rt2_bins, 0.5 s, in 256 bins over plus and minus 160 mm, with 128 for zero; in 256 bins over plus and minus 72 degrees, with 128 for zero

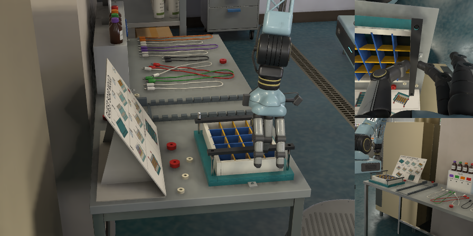R 470 492 991, 8 7 -99, -21 98 5, 13, tips 0 -20 175, 30 97 176, 0 17 177, -30 94 176. Base. Camera 571 1829 1736, 9 -89 -44, -100 -9 -2

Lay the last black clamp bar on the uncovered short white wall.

0 129 128 122 128 128 128 255 128 128 128 128 128 128 128 128 128 128 128 128 128 128 128
